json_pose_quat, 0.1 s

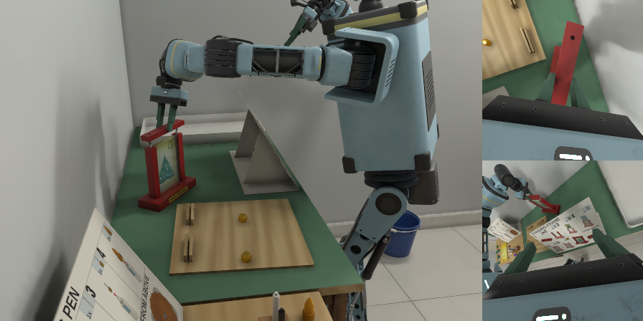R 375 -210 466, 39 63 -68, 48 -76 -43, 110. L 580 338 243, -1 37 -93, 100 2 0, 29. Base. Camera -233 1371 652, 43 -82 -38, -89 -46 -1
{"right": {"position": [0.375, -0.210, 0.466], "rotation": [0.295, -0.898, -0.177, -0.273], "gripper": 0.110}, "left": {"position": [0.580, 0.338, 0.243], "rotation": [0.136, -0.686, -0.702, -0.134], "gripper": 0.029}, "base": [0.000, 0.000, 0.000]}

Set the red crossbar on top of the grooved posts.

{"left": {"position": [0.581, 0.338, 0.240], "gripper": 0.000}}
